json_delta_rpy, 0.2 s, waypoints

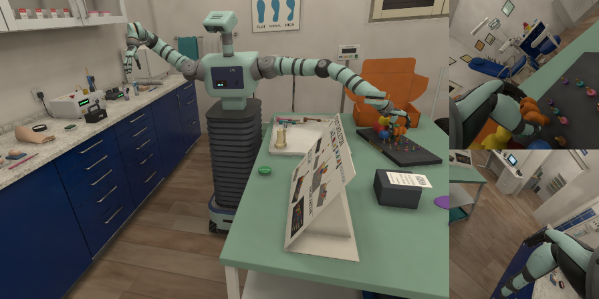R 392 -400 397, 0 0 -100, 100 0 0, 81, tips 13 -10 103, 18 89 104, 3 90 105. L 323 853 85, -8 19 -98, 30 -93 -21, 50, tips 13 -8 105, 18 -71 105, 3 -71 105. Base. Camera 1633 438 600, -86 -27 -44, -27 96 -8

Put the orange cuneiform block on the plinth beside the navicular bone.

{"right": {"position": {"x": 0.2, "y": 0.0, "z": -0.1}, "rotation": {"roll": 0.1, "pitch": 0.0, "yaw": 0.0}, "thumb": {"thumb_x": 0.0, "thumb_y": 0.1, "thumb_z": 0.0}}, "left": {"position": {"x": -0.7, "y": 0.0, "z": -5.0}, "grip": 0.44, "thumb": {"thumb_x": 1.1, "thumb_y": -17.1, "thumb_z": -2.0}, "index": {"index_x": -0.5, "index_y": 10.6, "index_z": -0.7}, "middle": {"middle_x": 0.0, "middle_y": 6.4, "middle_z": -0.9}}}
